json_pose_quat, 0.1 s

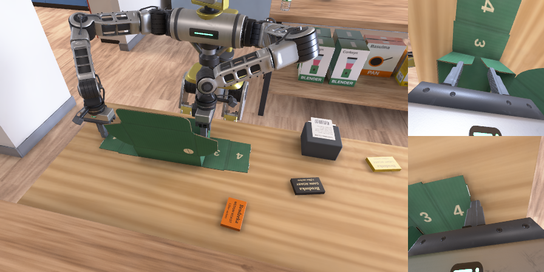R 473 -294 16, 0 -1 -100, 10 -100 1, 0. L 423 108 91, 1 0 -100, 100 9 1, 56. Base. Camera 1069 308 711, -69 -22 -68, -31 95 0
{"right": {"position": [0.473, -0.294, 0.016], "rotation": [0.007, 0.999, 0.048, 0.002], "gripper": 0.000}, "left": {"position": [0.423, 0.108, 0.091], "rotation": [0.003, 0.676, 0.737, 0.003], "gripper": 0.056}, "base": [0.000, 0.000, 0.000]}

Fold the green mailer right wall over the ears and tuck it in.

{"right": {"position": [0.472, -0.282, 0.044], "rotation": [0.003, 0.999, 0.049, 0.002]}, "left": {"position": [0.421, 0.109, 0.082], "rotation": [0.002, 0.675, 0.738, 0.002], "gripper": 0.057}}
